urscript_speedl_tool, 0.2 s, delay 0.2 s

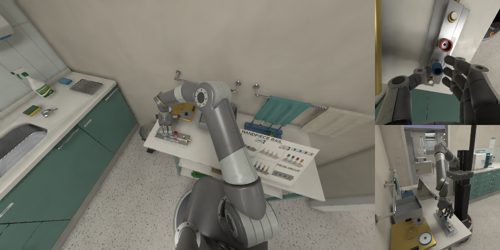R -149 806 520, 0 100 -9, -4 -9 -100, 27, tips 0 -26 175, 30 24 178, 0 24 178, -30 24 178. Base. Camera 903, 0 82 57, 100 0 0

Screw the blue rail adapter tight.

speedl(in_tool([0.000, -0.002, 0.000, 0.00, 0.00, -0.01]), a=5)
rq_move(210)
set_thumb([0.000, 0.000, 0.000])
set_index([0.000, 0.000, 0.000])
set_middle([0.000, 0.000, 0.000])
set_ring([0.000, 0.000, 0.000])
set_base([0.000, 0.000, 0.00])
